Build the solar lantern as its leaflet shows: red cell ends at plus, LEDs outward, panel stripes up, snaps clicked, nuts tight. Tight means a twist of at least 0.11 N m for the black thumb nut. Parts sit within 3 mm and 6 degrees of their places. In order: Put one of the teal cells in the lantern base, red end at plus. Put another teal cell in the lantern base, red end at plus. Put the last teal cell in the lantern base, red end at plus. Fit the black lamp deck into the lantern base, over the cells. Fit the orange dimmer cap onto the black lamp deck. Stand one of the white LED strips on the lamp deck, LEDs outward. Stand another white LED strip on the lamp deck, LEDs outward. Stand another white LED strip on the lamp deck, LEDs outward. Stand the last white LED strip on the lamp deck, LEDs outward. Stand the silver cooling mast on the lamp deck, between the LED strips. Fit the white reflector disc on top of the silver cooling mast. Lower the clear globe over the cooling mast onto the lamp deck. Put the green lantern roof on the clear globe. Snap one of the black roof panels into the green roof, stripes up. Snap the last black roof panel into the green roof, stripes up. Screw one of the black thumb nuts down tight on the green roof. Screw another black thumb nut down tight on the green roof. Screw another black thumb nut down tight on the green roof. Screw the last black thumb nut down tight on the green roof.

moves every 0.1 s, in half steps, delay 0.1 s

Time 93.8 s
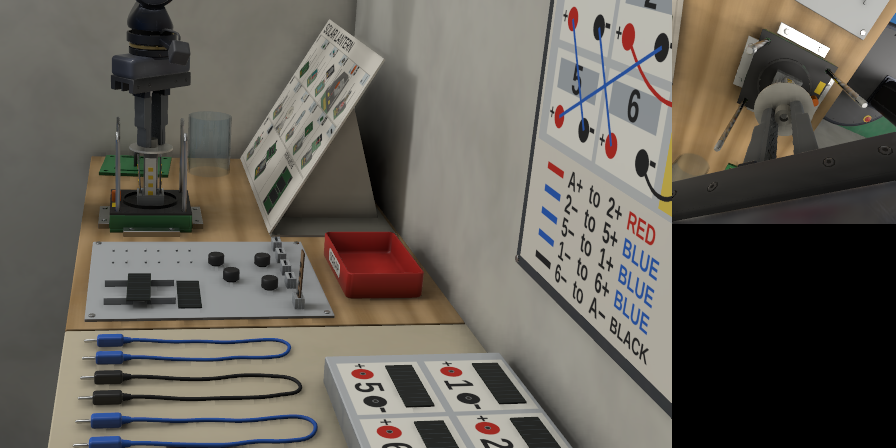C518 R439591606500600500440500420017e385468592

hold
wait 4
R500500498500500500510
R500500500500500500508
hold
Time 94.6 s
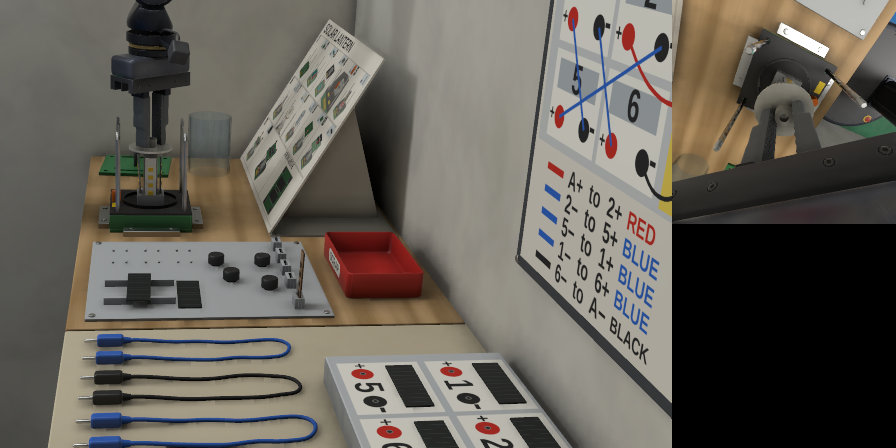C518 R439591606500600500440500420025e385468592

hold
hold
hold
R500470500
R501444508500498500540
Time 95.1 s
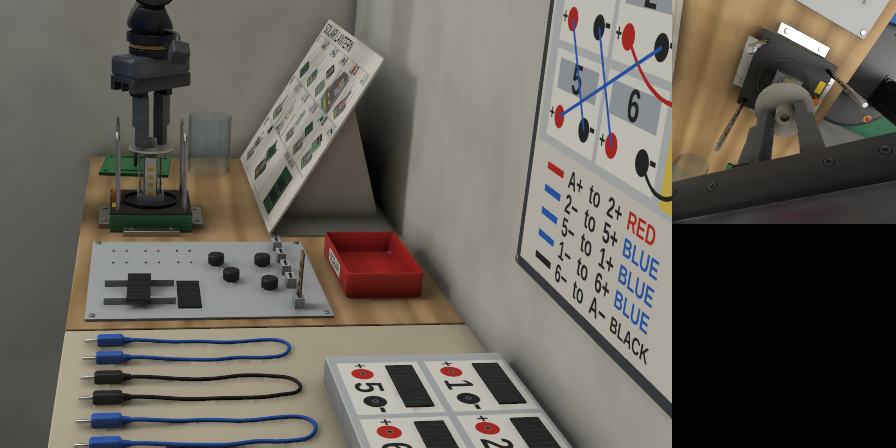C518 R439588606500600500440500420025e384467592

R505434537500492500540
R511440572500484500540
R517464602500478500540
R521492616500476500540
